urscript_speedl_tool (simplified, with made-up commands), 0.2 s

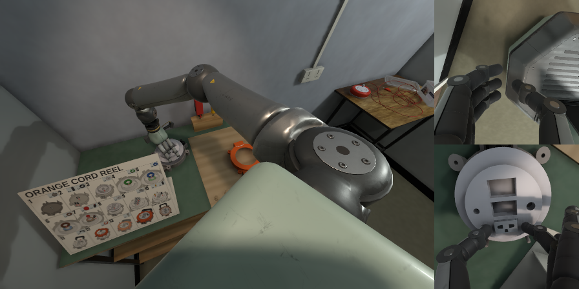R -274 652 481, 3 100 -4, 77 -5 -63, 42, tips 0 -31 145, 23 87 141, 0 29 147, -23 80 144. L -245 1103 -232, 0 100 1, 69 -1 72, 13, tips 0 17 145, 23 -15 147, 0 -15 147, -23 -15 147. Base. Head -46 52. Camera 1538, 0 79 62, 100 0 0

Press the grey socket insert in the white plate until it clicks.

right: speedl(in_tool([0.003, -0.006, -0.016, 0.04, 0.02, 0.00]), a=5)
right: rq_move(170)
right: set_thumb([0.000, 0.000, 0.000])
right: set_index([0.000, 0.000, 0.000])
right: set_middle([0.000, 0.000, 0.000])
right: set_ring([0.000, 0.000, 0.000])
left: speedl(in_tool([0.000, 0.000, 0.000, 0.00, 0.00, 0.00]), a=5)
left: rq_move(227)
left: set_thumb([0.000, 0.000, 0.000])
left: set_index([0.000, 0.000, 0.000])
left: set_middle([0.000, 0.000, 0.000])
left: set_ring([0.000, 0.000, 0.000])
set_base([0.000, 0.000, 0.00])
set_head([0.00, 0.00])
